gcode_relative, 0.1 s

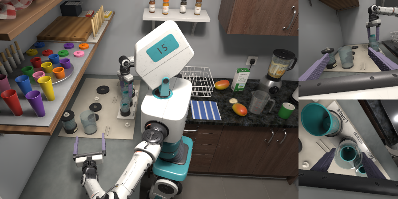R 413 -331 138, 0 0 -100, -86 52 0, 83. L 422 172 188, 47 -88 0, -88 -47 0, 128. Base. Camera -104 815 1105, 22 -74 -64, -96 -29 1

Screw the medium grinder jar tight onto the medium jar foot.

T1 G91 G1 X0.0 Y0.0 Z0.0 A0.0 B0.0 C0.0 S98.1
